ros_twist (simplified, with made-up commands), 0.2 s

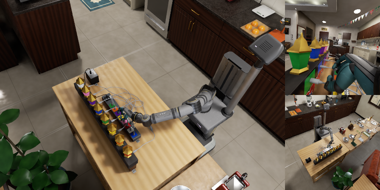R 680 -212 140, 63 -40 -66, -23 -92 33, 12, tips 13 22 90, 14 57 92, 5 36 60. Base. Camera 1063 494 1444, -38 -47 -80, -82 57 5

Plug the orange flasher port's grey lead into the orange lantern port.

twist: {linear: {x: -0.143, y: 0.033, z: 0.050}, angular: {x: 0.13, y: 0.09, z: 0.49}}
gripper: {position: 0.014}
thumb: {thumb_x: 0.003, thumb_y: -0.006, thumb_z: 0.000}
index: {index_x: 0.000, index_y: 0.000, index_z: 0.000}
middle: {middle_x: 0.000, middle_y: 0.000, middle_z: 0.000}
cmd_vel: {linear: {x: 0.000, y: 0.000}, angular: {z: 0.00}}
